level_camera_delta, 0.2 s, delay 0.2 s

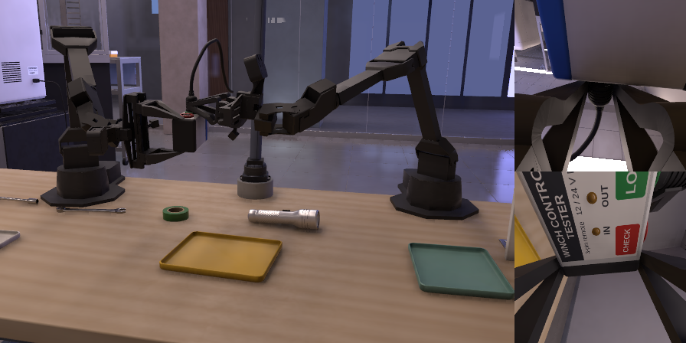R -153 162 917, 93 4 -37, -1 -99 -11, 65. L -126 107 972, -96 -11 25, -26 5 -97, 23. Camera 395, 0 25 97, 100 -1 0

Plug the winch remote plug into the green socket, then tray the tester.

R500499500501500499494 L500498499501500500490
